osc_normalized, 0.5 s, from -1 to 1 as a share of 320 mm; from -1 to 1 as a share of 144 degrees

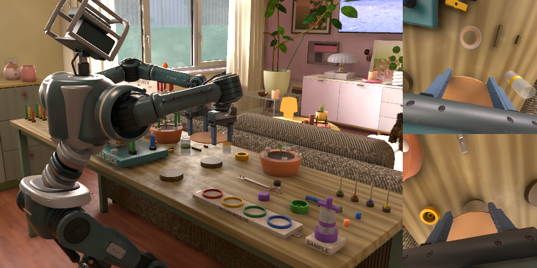R 491 -200 116, -1 -2 -100, -100 9 1, 70. L 512 -40 118, 1 1 -100, 100 -8 1, 71. Base. Camera -625 -1269 562, 66 70 -26, 73 -68 0

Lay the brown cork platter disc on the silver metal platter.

[0.000, 0.000, 0.000, 0.000, 0.000, 0.000, -0.27, 0.000, 0.000, 0.000, 0.000, 0.000, 0.000, -0.28, -0.203, 0.100, 0.001]
